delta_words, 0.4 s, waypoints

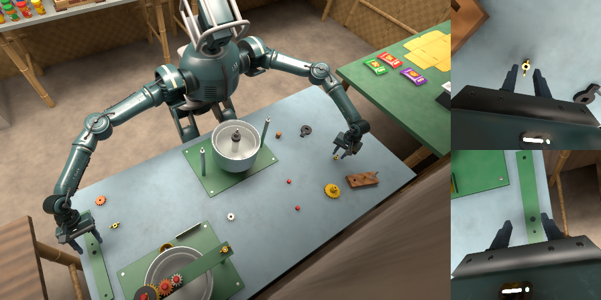R -453 982 211, 27 87 -40, -84 1 -54, 60. L 606 1018 659, 0 100 0, -80 0 60, 32. Base. Camera 1061, 4 84 55, 100 -5 0

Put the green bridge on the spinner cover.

R left 9 down 46 near 11 tipnear 1 cw 3
